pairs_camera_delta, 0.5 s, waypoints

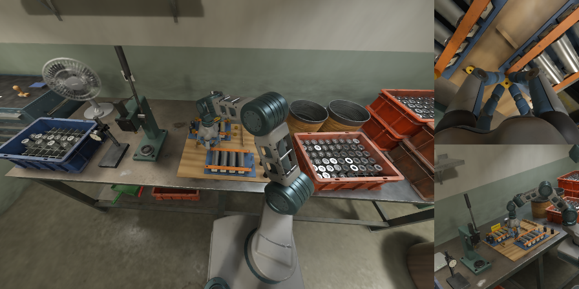R -43 1 811, 0 64 77, -8 77 -63, 18, tips 0 -18 157, 18 0 157, 0 19 157, -19 0 157. Base. Head 4 50. Camera 1543, 0 -64 -77

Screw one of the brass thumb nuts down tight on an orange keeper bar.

position x=+1 y=+9 z=+10 grip=-15 thumb thumb_x=+0 thumb_y=+16 thumb_z=-8 index index_x=-22 index_y=+0 index_z=-12 middle middle_x=+0 middle_y=-23 middle_z=-13 ring ring_x=+22 ring_y=+0 ring_z=-12 | base forward=+0 left=+0 turn_left=+0.0
